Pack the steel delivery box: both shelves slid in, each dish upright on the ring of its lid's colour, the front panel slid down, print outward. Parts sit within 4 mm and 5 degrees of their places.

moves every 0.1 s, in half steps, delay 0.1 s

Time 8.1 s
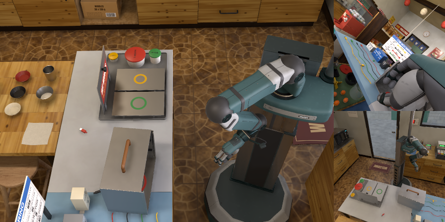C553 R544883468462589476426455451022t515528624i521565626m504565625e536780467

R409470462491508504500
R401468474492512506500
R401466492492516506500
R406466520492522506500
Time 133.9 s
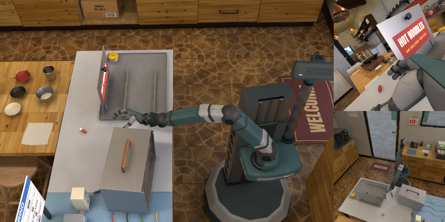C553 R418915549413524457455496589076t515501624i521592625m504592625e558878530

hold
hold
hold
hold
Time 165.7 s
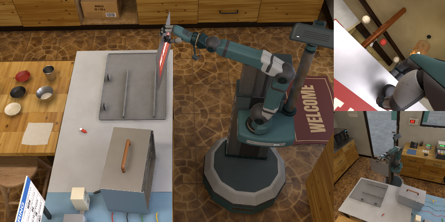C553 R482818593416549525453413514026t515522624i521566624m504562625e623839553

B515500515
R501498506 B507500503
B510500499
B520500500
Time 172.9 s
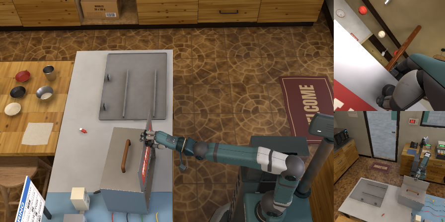C553 R464849472416548523454412514026t515523623i521566624m504562625e607838437

R501606502
R501606502
R501604502
R501584502
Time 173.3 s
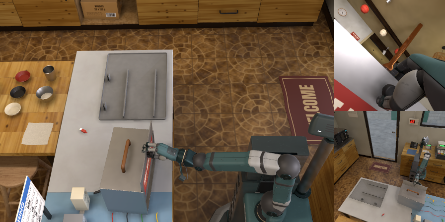C553 R464872473416548523454412514026t515523623i521566624m504562625e601838438

R503560501
R503532501
hold
hold
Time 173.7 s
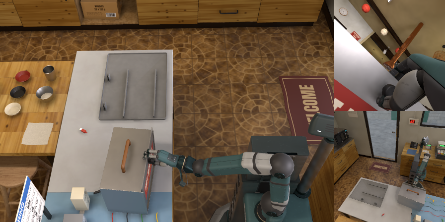C553 R464881473416548523454412514026t515523623i521566624m504563625e598839439

hold
R501498502t502515497i500492498m500497499
Rt499500500i500499500m500499500
Rt500498500i500502500m500502500
Rt500497500i500504500m500505500
Rt501493500i500512501m500513500
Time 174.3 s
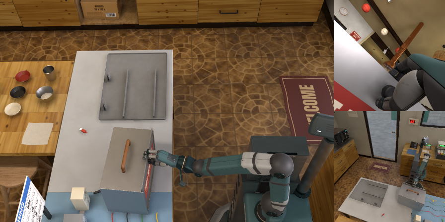C553 R464881473416548523454412514033t514517624i521567624m504564625e598839439

Rt501480500i500523501m500523501
Rt501479500i500520501m500521501
R502498499499500498500t500483499i500513500m500516500
hold
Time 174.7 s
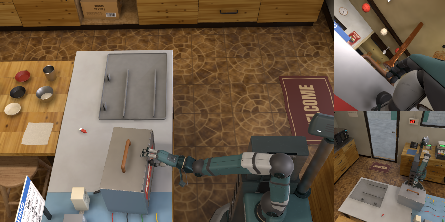C553 R464881473416548523454412514080t516493624i521589626m504587626e598839439

Rt500499500
R500502500500500500500t500504501
R500506500t500508501
R498508501t500508501
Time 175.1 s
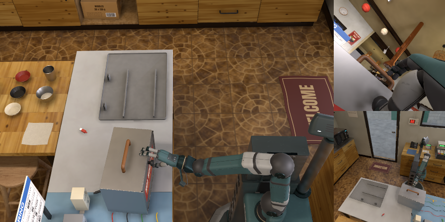C553 R464880473416548523454413514086t515491623i521592625m504592625e598839439

R498506501t500507501
R498504501t499506501
R498504501
R497504499t499505500
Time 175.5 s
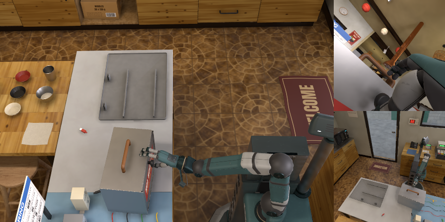C553 R464882473416549523453413514079t515498624i521592625m504592625e597839439

R497504499
R505504497t500503500
R518502496
R532498493t500500501
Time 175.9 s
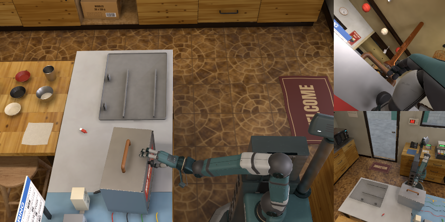C553 R465883472416549523453413514075t515501624i521592625m504592625e598839439

R542494491501500497500t500501500
R542484491498500492500t501500500
R541472494496502486500
R542462495494502483500t500499500
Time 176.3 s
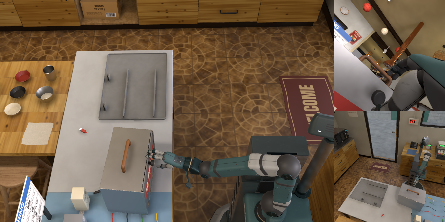C553 R473881471418552523450414515075t515502625i521592625m504592625e609838436

R542454495494502478500
R533460495496502482500
R517480499498500490500
R504496500
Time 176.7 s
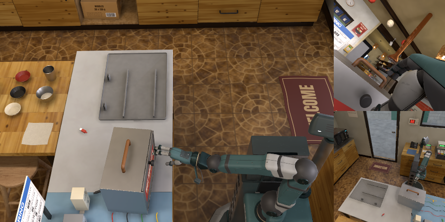C553 R481873470425562522440422518076t515501625i521592625m504592625e621840433

hold
hold
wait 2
R497502499
hold
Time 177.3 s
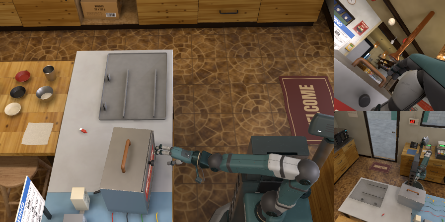C553 R482873470425563522440422518076t515501625i521592625m504592625e621840433

hold
hold
hold
hold
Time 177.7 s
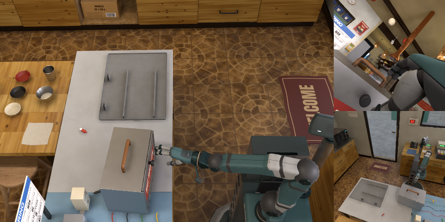C553 R481873470425563522440422518076t515501625i521592625m504592625e621840433

hold
hold
hold
hold
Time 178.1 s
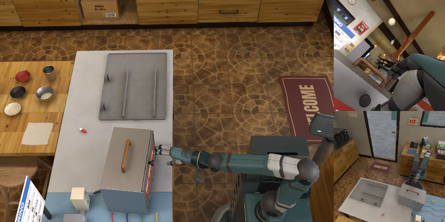C553 R481873470425563522440422518076t515501625i521592625m504592625e621840433

hold
hold
hold
hold
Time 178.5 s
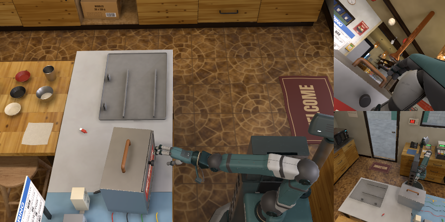C553 R481873470425563522440422518076t515501625i521592625m504592625e621840433

done
